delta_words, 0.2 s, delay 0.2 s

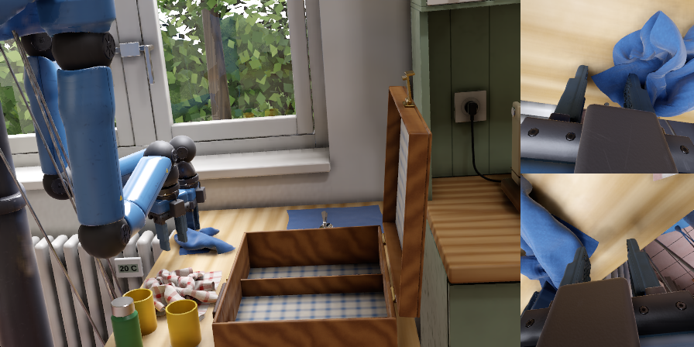R -276 614 1552, 1 100 5, -68 4 -73, 46. L -247 643 1701, 0 100 -1, -11 -1 -99, 46. Base. Camera 659, -3 28 96, 100 10 0

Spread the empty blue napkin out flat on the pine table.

R right 0 tipaway 0 L down 2 near 1 B500500500
